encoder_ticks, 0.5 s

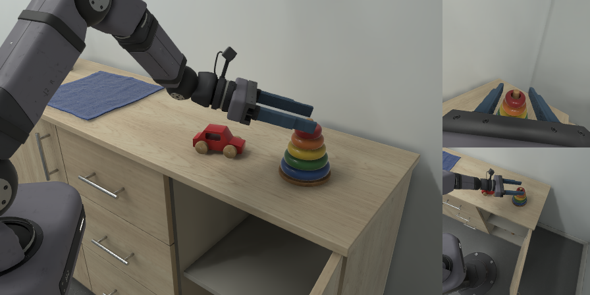R joints -51 41 98 -100 61 -42, 598 292 937, 94 -20 -27, -21 -98 0, 70. Torso joints 695. Camera 331 -489 1306, 9 87 -48, 99 -11 -1
1467,2509,3162,912,2741,1566,70,695

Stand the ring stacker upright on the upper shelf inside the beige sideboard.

1468,2509,3163,912,2741,1566,0,695
